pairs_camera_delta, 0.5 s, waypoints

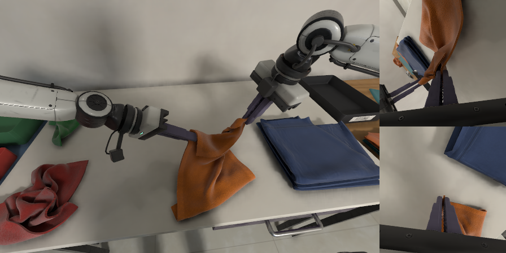R 186 -24 483, -18 55 82, 42 79 -44, 5. L 5 32 459, 79 26 56, -61 26 75, 3. Base. Head -6 47. Camera 1283, 0 -68 -73

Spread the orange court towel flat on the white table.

R: position x=-1 y=-12 z=+64 rotation rx=+0.2 ry=-0.3 rz=-0.4 grip=+1 | L: position x=-10 y=-11 z=+49 rotation rx=+2.8 ry=-0.7 rz=+2.3 grip=+1 | base forward=+0 left=+0 turn_left=+0.0
